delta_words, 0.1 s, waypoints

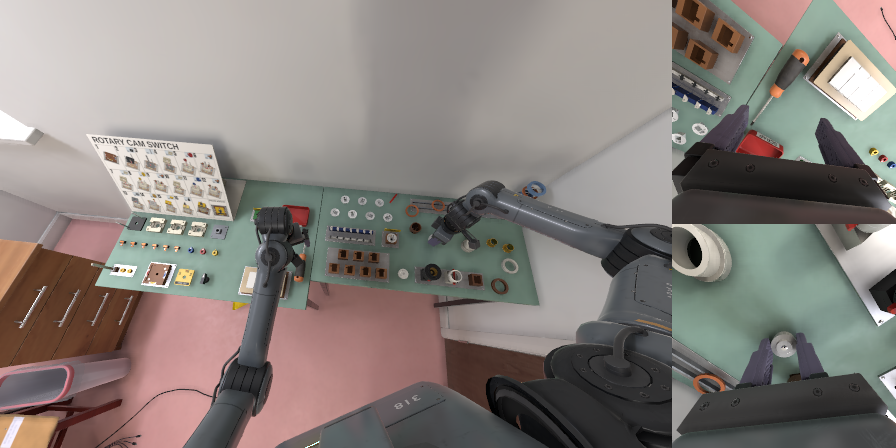R 372 794 276, 0 100 0, -63 0 -78, 35. L -144 694 211, 0 100 0, -94 0 -33, 94. Base. Camera 820, 0 92 39, 100 0 0

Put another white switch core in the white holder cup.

R right 2 up 53 near 6 tipaway 0 close 8 L right 0 B500500500
